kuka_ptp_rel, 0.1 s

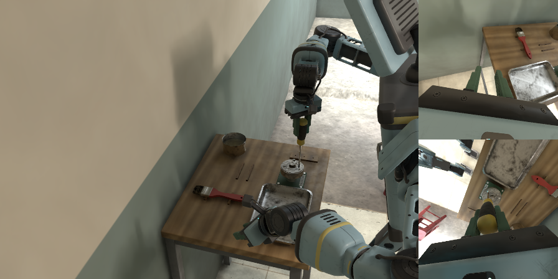R joints 112 28 -89 119 -80 91 -40, 352 -74 236, 0 1 -100, 76 65 1, 29. L joints 41 93 -40 128 -110 35 21, 438 367 179, 64 -30 -71, -42 -91 1, 31. Torso joints 495. Base. Camera 209 1133 1053, 30 -76 -57, -94 -33 -7

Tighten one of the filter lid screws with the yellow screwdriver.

R: PTP_REL {A1 -0.46, A2 -0.27, A3 0.27, A4 -0.25, A5 -0.29, A6 0.41, A7 -12.56}
R: GRIP(0.8)
L: PTP_REL {A1 -0.08, A2 -0.10, A3 -0.09, A4 -0.08, A5 -0.07, A6 0.00, A7 -0.02}
